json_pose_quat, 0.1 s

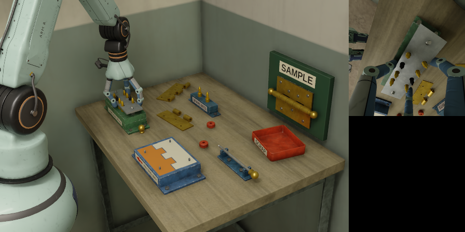R 339 234 70, -1 0 -100, 100 -2 -1, 83, tips 0 -32 150, 47 34 146, -47 35 146. Base. Camera -117 -1009 728, 40 78 -49, 87 -49 -6
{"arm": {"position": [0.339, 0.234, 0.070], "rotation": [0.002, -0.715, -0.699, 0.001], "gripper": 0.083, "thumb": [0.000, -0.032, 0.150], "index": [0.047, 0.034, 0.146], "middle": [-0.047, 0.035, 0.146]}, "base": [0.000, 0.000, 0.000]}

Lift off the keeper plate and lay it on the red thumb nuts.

{"arm": {"position": [0.340, 0.234, 0.075], "rotation": [0.003, -0.715, -0.699, 0.001], "gripper": 0.068, "thumb": [0.000, -0.011, 0.144], "index": [0.046, 0.024, 0.146], "middle": [-0.047, 0.024, 0.146]}}
